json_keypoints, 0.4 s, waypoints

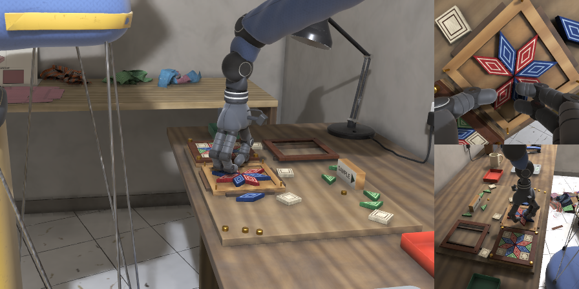R 468 94 44, 0 1 -100, -79 -61 -1, 28, tips 0 -27 159, 15 23 160, -15 23 160. Camera 3 -1044 497, 33 89 -30, 94 -34 3
{"arm": {"points": [467.9, 92.7, 164.2, 486.9, 108.7, 44.4, 449.1, 79.3, 44.0], "thumb": [0.0, -27.2, 159.0], "index": [15.2, 23.4, 159.9], "middle": [-15.2, 23.0, 160.1]}}

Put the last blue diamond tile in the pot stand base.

{"arm": {"points": [463.1, 32.0, 178.7, 471.0, 55.4, 58.8, 455.1, 10.0, 58.6], "thumb": [0.0, -26.2, 159.0], "middle": [-15.2, 24.7, 160.1]}}
